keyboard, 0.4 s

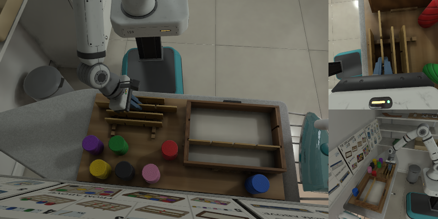R -114 727 326, 42 91 -3, -8 0 -100, 5. Base. Camera 1649, -3 92 39, 100 3 0

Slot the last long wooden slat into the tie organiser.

> r16 x5
